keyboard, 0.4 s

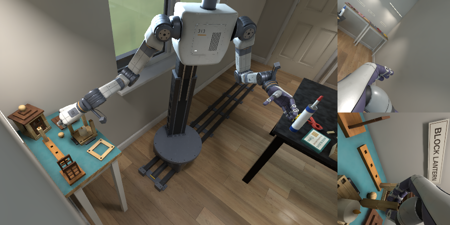R -441 702 610, -53 76 38, -62 -4 -78, 12, tips 15 33 124, 24 60 125, 6 60 126, -10 43 56, -22 41 51. L 517 496 569, -55 13 -83, -83 1 55, 96, tips 15 12 123, 21 -106 124, 4 -106 125, -13 -107 122, -28 -104 102. Base. Camera 815, 6 70 71, 100 -8 0

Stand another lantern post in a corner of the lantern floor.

R> f7 x12
